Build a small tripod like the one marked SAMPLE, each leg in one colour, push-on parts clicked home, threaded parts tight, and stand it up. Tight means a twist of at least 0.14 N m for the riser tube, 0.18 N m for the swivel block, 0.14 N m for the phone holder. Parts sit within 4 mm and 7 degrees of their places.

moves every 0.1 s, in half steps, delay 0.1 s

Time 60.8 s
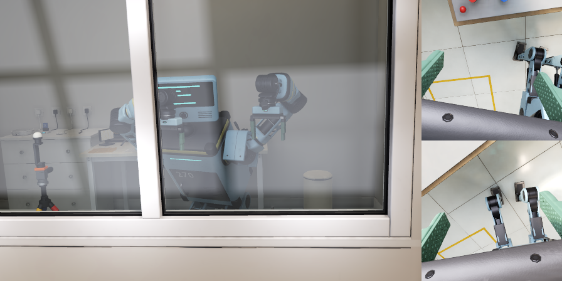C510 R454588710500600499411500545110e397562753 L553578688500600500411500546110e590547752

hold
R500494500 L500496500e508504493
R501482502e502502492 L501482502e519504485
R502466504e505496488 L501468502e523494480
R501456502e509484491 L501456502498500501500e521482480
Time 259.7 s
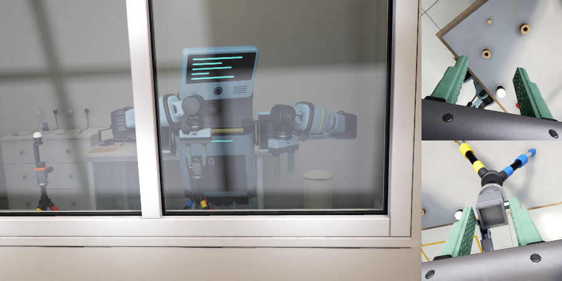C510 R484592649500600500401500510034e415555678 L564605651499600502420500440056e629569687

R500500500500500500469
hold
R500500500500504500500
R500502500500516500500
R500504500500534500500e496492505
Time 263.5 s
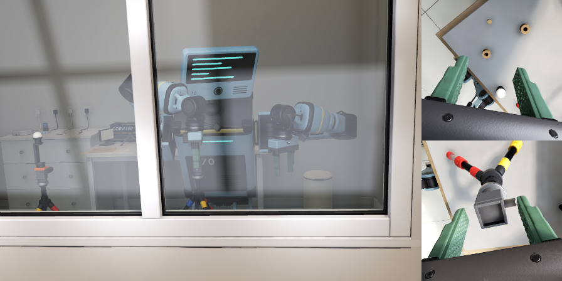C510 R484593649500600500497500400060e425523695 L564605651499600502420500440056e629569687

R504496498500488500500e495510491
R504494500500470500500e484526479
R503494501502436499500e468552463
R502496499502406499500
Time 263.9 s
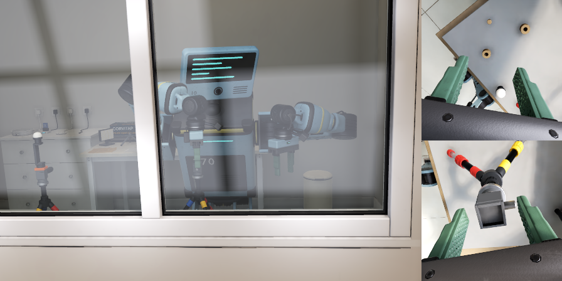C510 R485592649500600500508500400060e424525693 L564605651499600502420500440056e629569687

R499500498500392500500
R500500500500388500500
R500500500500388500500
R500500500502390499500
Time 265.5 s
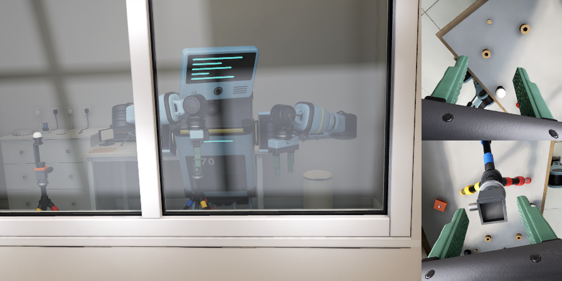C510 R485592648500600500483500599060e416551679 L564605651499600502420500440056e629569687

R500500500502388499500
R500500500502388499500
R500500500500388500500e502516495
R502500499500396500500
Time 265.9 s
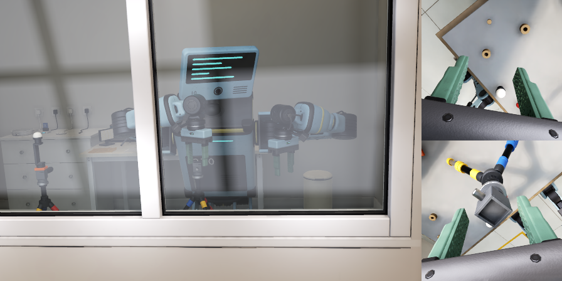C510 R484592648500600500416500555060e416557677 L564605651499600502420500440056e629569687

R500500500500428500500e500500500
R500500500500466500500
R500500500500490500500
hold
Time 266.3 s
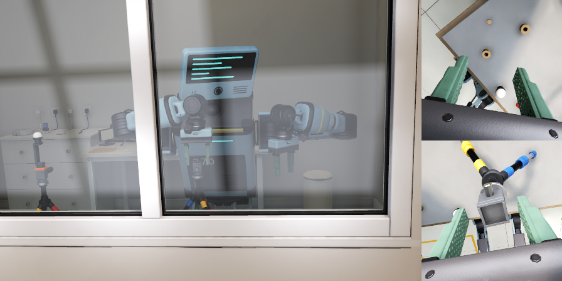C510 R485592648500600500400500504060e417557677 L564605651499600502420500440056e629569687

hold
R500500500500500500460
R500500500500500500460
R500500500500500500460
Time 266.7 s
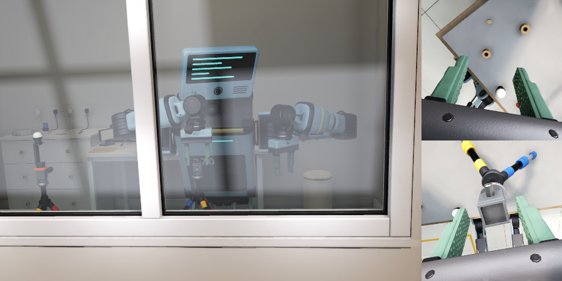C510 R485592648500600500400500503050e417558677 L564605651499600502420500440056e629569687

R500500500500500500464
hold
hold
R500500500500502500500e497492504
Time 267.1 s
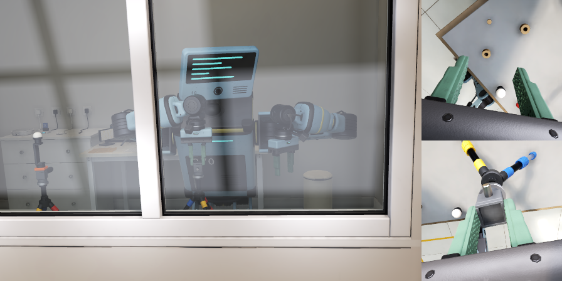C510 R485592648500600500400500503030e417558677 L564605651499600502420500440056e629569687

R500502500500516500500e499478507
R500504500500534500500e497470511
R500504500500564500500
R500504500500592500500
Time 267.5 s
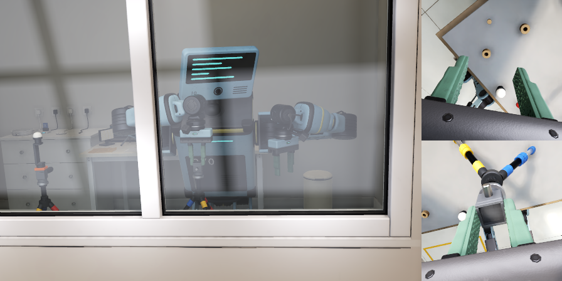C510 R484592648500600500402500521030e416554678 L564605651499600502420500440056e629569687

R501504502500604500500e499482507
R503504501500606500500
R503504501500606500500e501474511
R502504499500606500500
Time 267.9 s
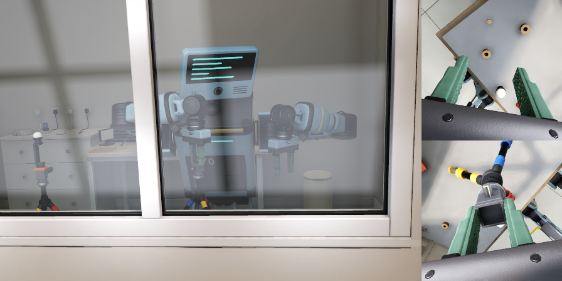C510 R484592648500600500443500582030e416550680 L564605651499600502420500440056e629569687

R502504499500606500500e500490504
R502504499500606500500
R502504499500606500500
R502504499500608500500
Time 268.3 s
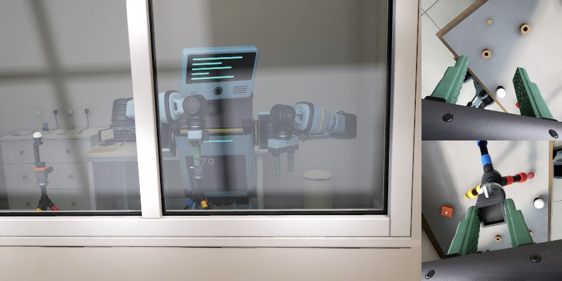C510 R484592649500600500518500598030e416546682 L564605651499600502420500440056e629569687

R502504499500608500500
R499504498501606502500e507474512
R499504498501606502500
R500504500499606503500
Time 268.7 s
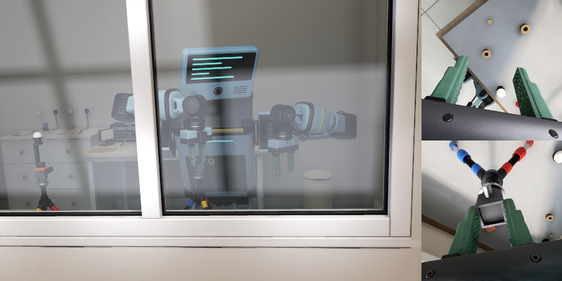C510 R485592649501600500582499557030e417541684 L564605651499600502420500440056e629569687

R500504500499606503500
R499504498499606503500e511470517
R499504498501606502500
R499504498499606503500
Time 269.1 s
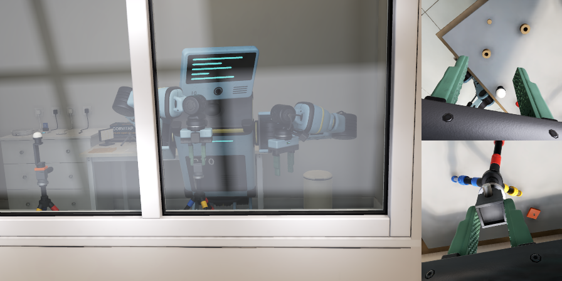C510 R485592649501600500598499482030e418536687 L564605651499600502420500440056e629569687

R499504498499604503500e505492504
R497504499499602503500e500500500
R497504499499602503500e500500500
R497504499499602503500e503498501
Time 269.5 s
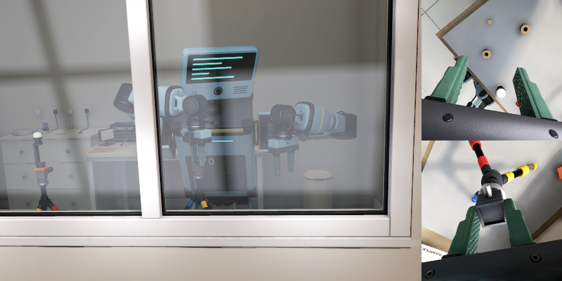C510 R485592649501600500559500419030e420533688 L564605651499600502420500440056e629569687

R497504499499602503500
R497504499499602503500
R497504499501570502500
R497504499501530502500
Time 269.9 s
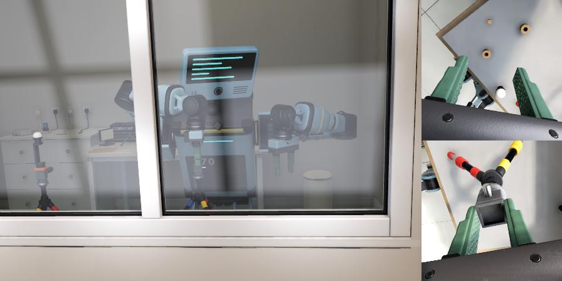C510 R485592649501600500489500401030e421530690 L564605651499600502420500440056e629569687

hold
hold
R498504501499498503530
hold
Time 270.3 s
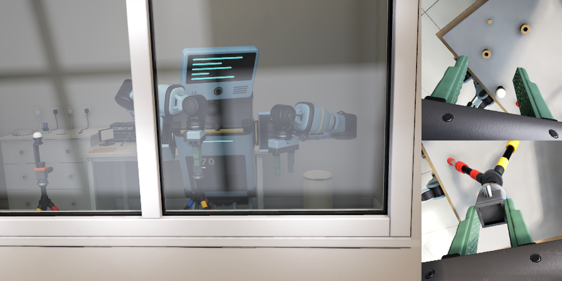C510 R485592648501600500483500401030e421529690 L564605651499600502420500440056e629569687

hold
hold
hold
R502498499502488499500
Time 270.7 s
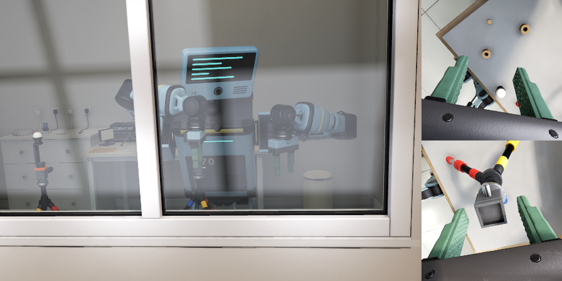C510 R485593649500600500483500401060e421529690 L564605651499600502420500440056e629569687

R502496499502474499500
R502496499500444500500e487532480
R502498499500410500500e477556467
R499500498502394499500
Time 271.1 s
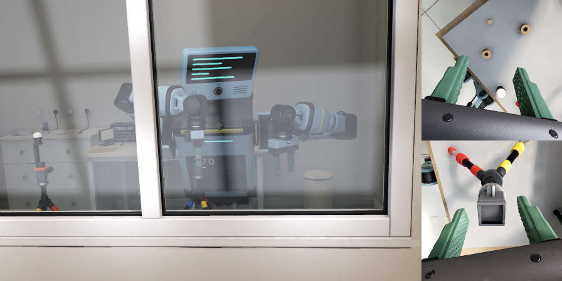C510 R485592649500600500514500401060e420532688 L564605651499600502420500440056e629569687

R499500498501390497500
R500500500499388498500
R501500502500388500500
R500500500500390500500
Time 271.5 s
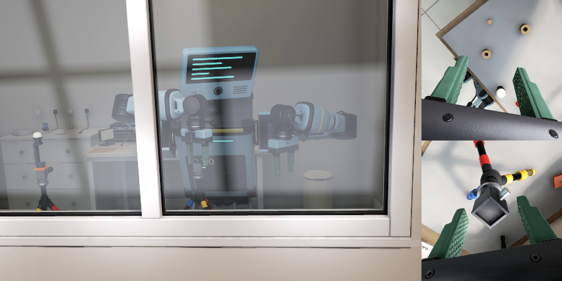C510 R485592648500600500582500443060e417542683 L564605651499600502420500440056e629569687

R500500500500392500500
R500500500500394500500e499514494
R500500500500392500500
R500500500500388500500
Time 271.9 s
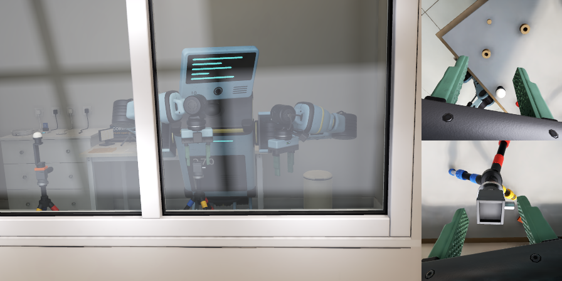C510 R485592648500600500598500519060e417547681 L564605651499600502420500440056e629569687

R500502500502388499500
R500500500502390499500e501518493
R500500500502390499500
R500500500500388500500
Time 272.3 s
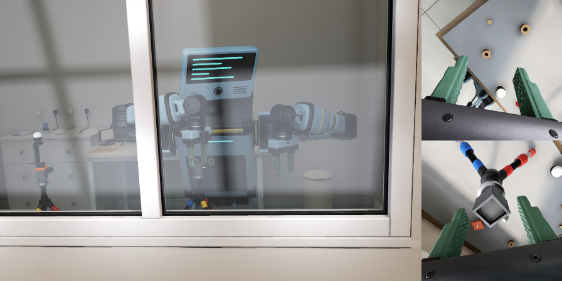C510 R485592648500600500552500585060e417551679 L564605651499600502420500440056e629570687

R500500500499388498500
R500500500500388500500
R500500500500388500500e502514495
R500500500502388499500
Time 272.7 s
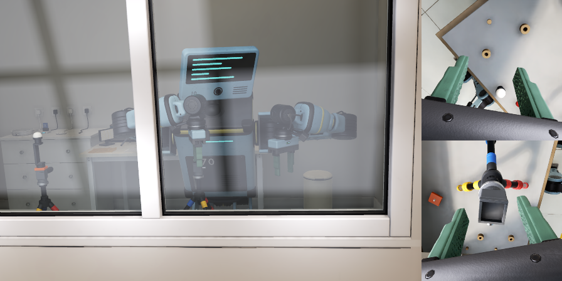C510 R485592648500600500472500596060e417556677 L564605651499600502420500440056e629570687

R500500500502390499500
R500502500500390500500
R500500500500392500500e499492503
R500500500500418500500e495480507
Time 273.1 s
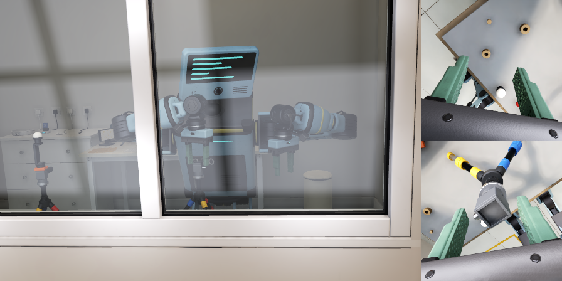C510 R485592648500600500411500546060e417560676 L564605651499600502420500440056e629569687

R500498500500456500500e497482506
R500502500500482500500
hold
R500500500
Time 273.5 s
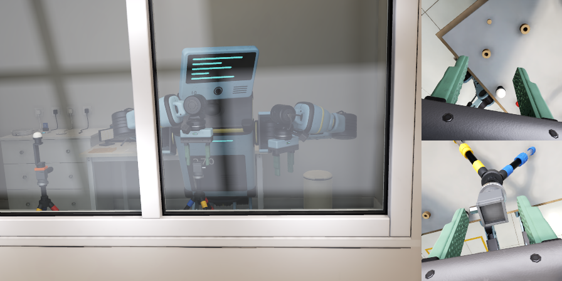C510 R485592648500600500401500516060e417556677 L564605651499600502420500440056e629569687

R500498500500500500460
R500500500500500500460
R500500500500500500460
R500500500500500500464
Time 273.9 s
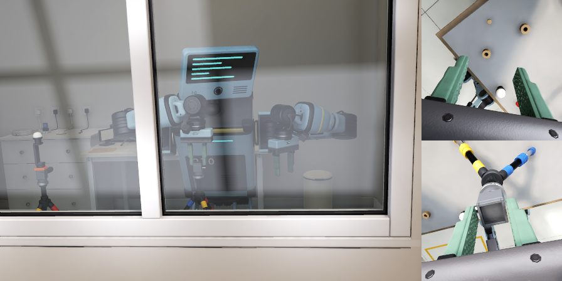C510 R485592648500600500401500516030e417556677 L564605651499600502420500440056e629569687

hold
R500502500500510500500e500486504
R500504500500526500500e499472510
R500504500500554500500
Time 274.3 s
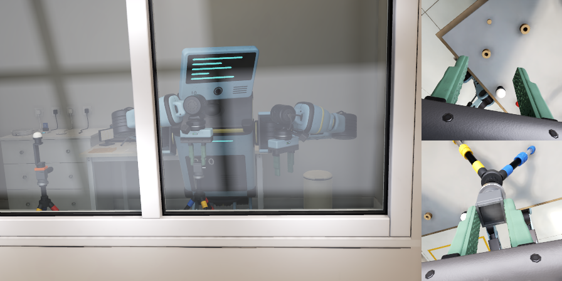C510 R485592648500600500402500521030e417555678 L564605651499600502420500440056e629569687

R500504500500584500500e500476509
R500504500501604502500
R500504500500610500500
R500504500500610500500e502478508
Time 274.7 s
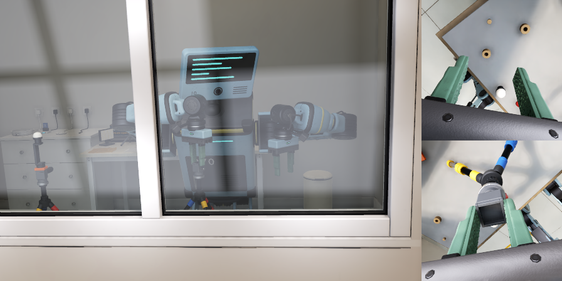C510 R485592648500600500434500575030e416550680 L564605651499600502420500440056e629570687

R502504499500608500500
R502504499501606502500
R502504499500608500500
R500504500500610500500
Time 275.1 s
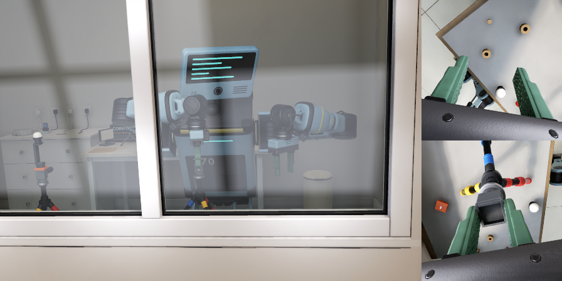C510 R485592648500600500507500600030e417545682 L564605651499600502420500440056e629569687

R500504500500610500500
R502504499501610502500
R502504499501610502500
R499504498500610500500
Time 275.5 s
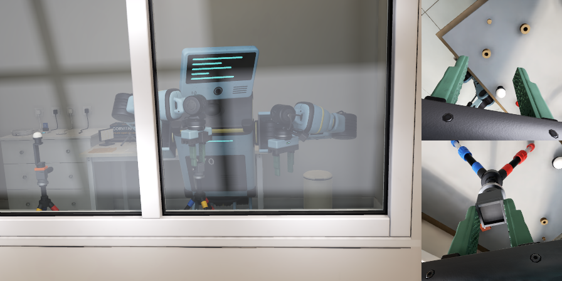C510 R485592649500600500577500564030e417541684 L564605651499600502420500440056e629569687

R499506498498612501500e509470516
R499506498501612502500
R499504498501610502500
R499504498499610503500
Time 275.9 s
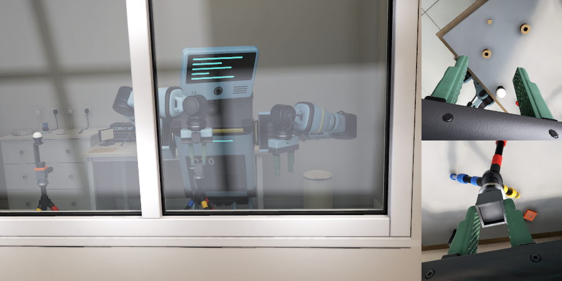C510 R485592648501600500599499487030e419536687 L564605651499600502420500440056e629569687

R500506500499610503500e518468520
R498506501499610503500
R497506499501610502500
R497506499501610502500
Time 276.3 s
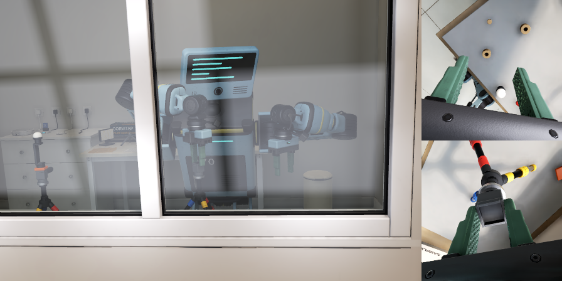C510 R485592648501600500559499419030e422529691 L564605651499600502420500440056e629570687

R497506499501610502500e528466521
R498506501501586502500
R498506501501544502500
hold
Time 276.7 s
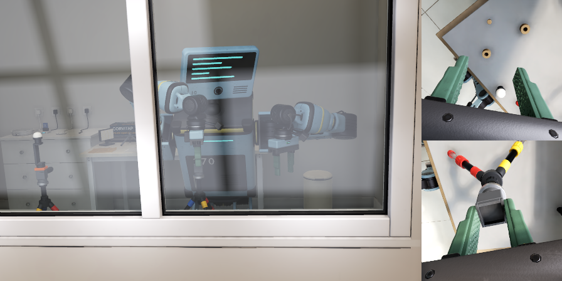C510 R485592648501600499495499400030e426523695 L564605651499600502420500440056e629569687

hold
R498504501501500502530
hold
hold
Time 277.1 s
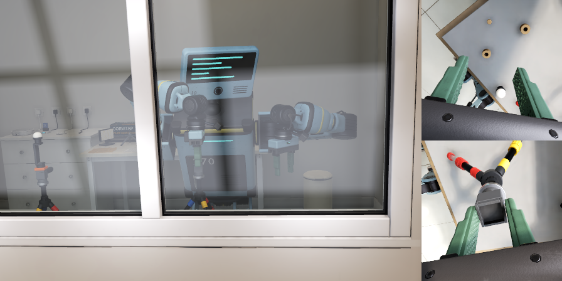C510 R485592648501600500493500400040e426522695 L564605651499600502420500440056e629569687

R500502500
hold
hold
R500500500500496500500
R502498499500486500500e492514489
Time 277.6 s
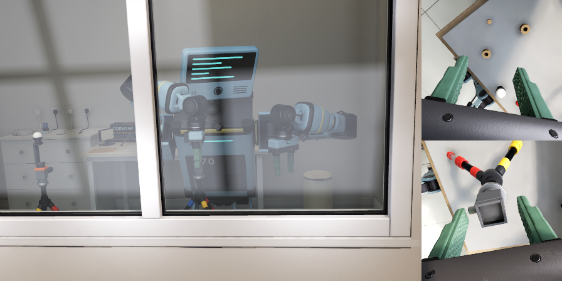C510 R485593648500600500493500400060e427523695 L564605651499600502420500440056e629569687

R504494498500470500500e481530478
R502496499500436500500e468554463
R500498500500406500500
R499500498502392499500
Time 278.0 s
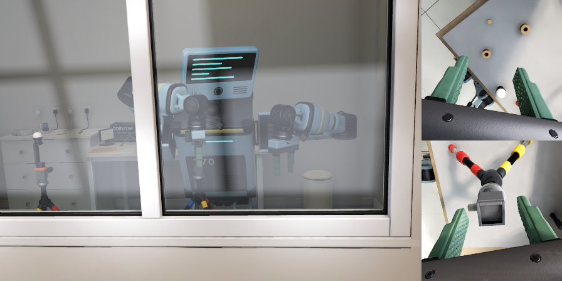C510 R486592648500600500519500402060e423529691 L564605651499600502420500440056e629570687

R500498500502390499500
R501500502500388500500
R500500500500388500500
R500502500502390499500
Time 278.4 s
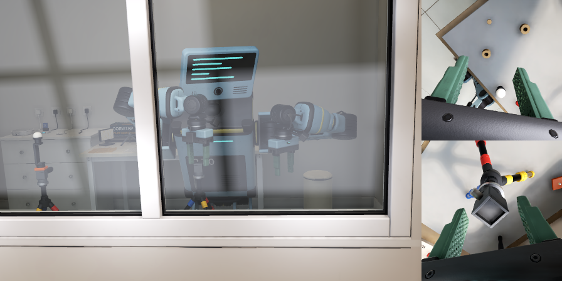C510 R485592648500600500584500446060e419537686 L564605651499600502420500440056e629570687

R500500500502390499500
R500500500500388500500
R500500500499388498500e496522489
R500500500502388499500
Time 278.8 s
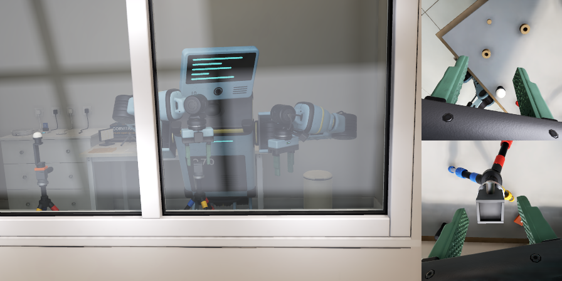C510 R485592648500600500597500525060e418544682 L564605651499600502420500440056e629570687

R500500500500388500500
R500502500500388500500
R500500500502390499500e498520492
R500500500502390499500
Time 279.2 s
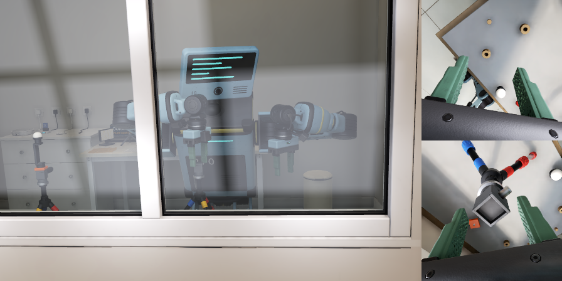C510 R485592648500600500547500588060e417549680 L564605651499600502420500440056e629569687

R500500500500388500500
R500500500500388500500
R500500500502388499500e501520493
R500500500502388499500
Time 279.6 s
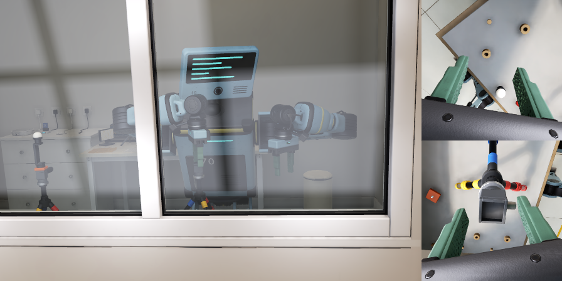C510 R485592648500600500467500594060e417553678 L564605651499600502420500440056e629569687

R500502500500388500500
R500500500500390500500
R501500502502396499500e503510496
R500500500500428500500
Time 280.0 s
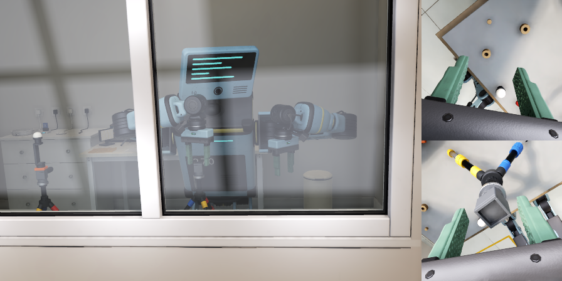C510 R485592648500600500408500540060e417558677 L564605651499600502420500440056e629569687

R500500500500466500500e499492503
R500500500500490500500
R500500500500498500500
hold
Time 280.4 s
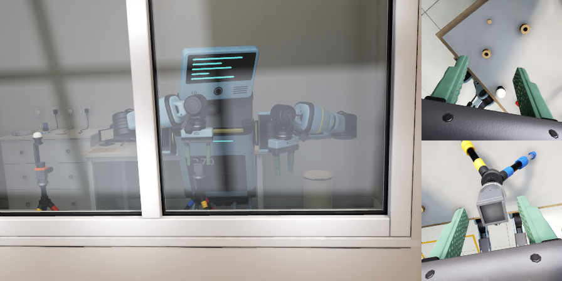C510 R485592648500600500400500507060e417557677 L564605651499600502420500440056e629569687

R500500500500500500460
R500500500500500500460
R500500500500500500460
R500500500500500500460
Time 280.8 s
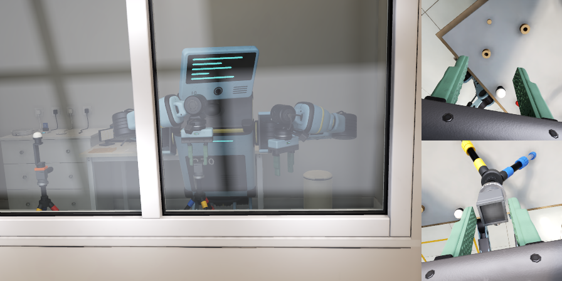C510 R485592648500600500400500506033e417557677 L564605651499600502420500440056e629569687

hold
hold
R500500500500504500500
R502502499500516500500e500486504
R502504499500534500500e497470511
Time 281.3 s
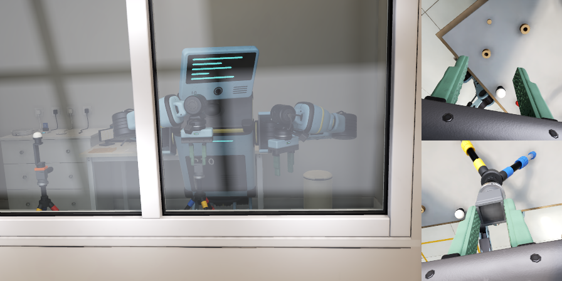C510 R485592648500600500400500509030e417557677 L564605651499600502420500440056e629569687

R500504500500564500500
R500504500500590500500
R500504500500602500500e498482508
R500504500500606500500
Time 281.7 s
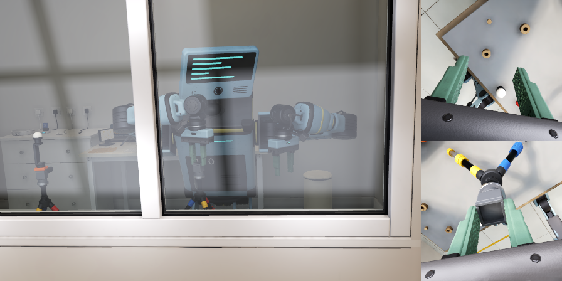C510 R485592648500600500418500557030e417552679 L564605651499600502420500440056e629569687

R500504500498606501500
R502504499500606500500e503476510
R502504499500606500500
R500504500501606502500e503486505
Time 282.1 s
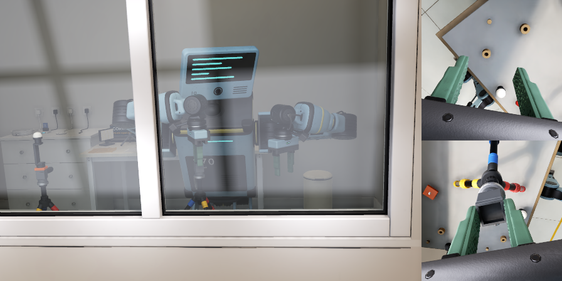C510 R485592648500600500482500598030e417547681 L564605651499600502420500440056e629570687

R500504500501606502500
R500504500500606500500
R500504500501606502500
R499504498501606502500
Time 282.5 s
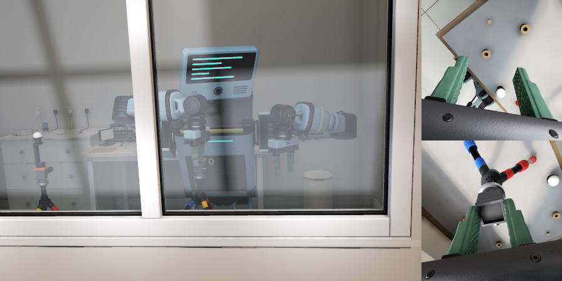C510 R485592648501600500556500583030e417544682 L564605651499600502420500440056e629569687

R500504500501606502500e507474512
R500504500501606502500
R500504500501606502500
R499504498501606502500
